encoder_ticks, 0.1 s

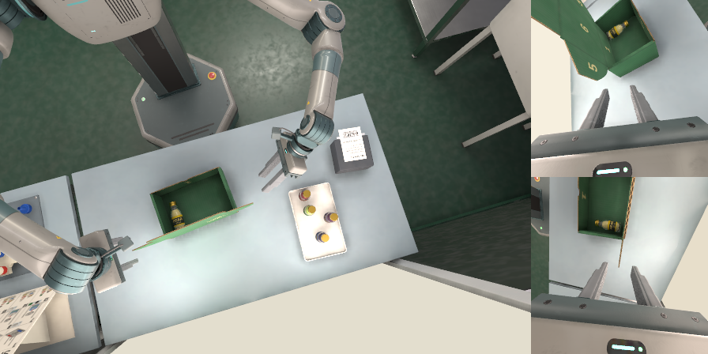R joints 95 22 -89 65 -85 97 -49, 739 -171 259, -5 0 -100, 100 3 -5, 50. L joints 51 51 -46 94 -86 69 -77, 673 246 157, 23 -63 -74, -90 14 -41, 45. Torso joints 735. Base. Camera 798 202 1132, -14 5 -99, 34 94 0
3131,2304,1041,2782,1077,3154,1488,50,2633,2627,1523,3121,1065,2834,1173,45,735,0,0,2048

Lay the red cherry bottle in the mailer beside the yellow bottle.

3131,2303,1041,2781,1077,3155,1487,50,2576,2672,1596,3020,1200,2801,1160,45,735,0,0,2048
